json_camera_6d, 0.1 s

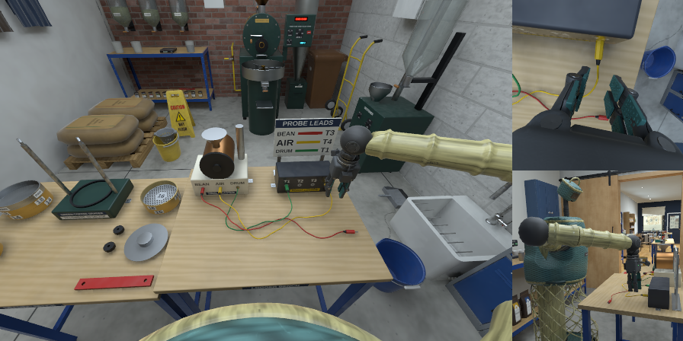R 301 74 738, 1 71 70, 99 9 -11, 37. Base. Camera 633, 0 -75 -66
{"arm": {"position": [0.301, 0.074, 0.738], "rotation": [0.142, -0.698, 0.702, 0.990, 0.091, -0.109], "gripper": 0.037}, "base": [0.000, 0.000, 0.000]}

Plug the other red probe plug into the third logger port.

{"arm": {"position": [0.303, 0.087, 0.721], "rotation": [0.369, -0.651, 0.663, 0.929, 0.240, -0.281], "gripper": 0.040}, "base": [0.000, 0.000, 0.000]}
